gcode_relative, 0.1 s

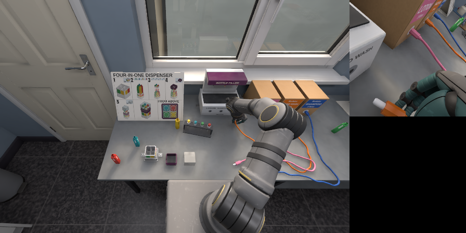R 539 -211 48, 15 13 -98, 0 -99 -13, 9, tips 12 26 104, 21 48 105, 6 47 106. Base. Head 0 52. Camera 15 158 772, 62 0 -79, 0 -100 0

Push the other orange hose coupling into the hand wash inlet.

G91 G1 X7.8 Y0.0 Z1.1 A0.5 B0.5 C-2.0 S0.0
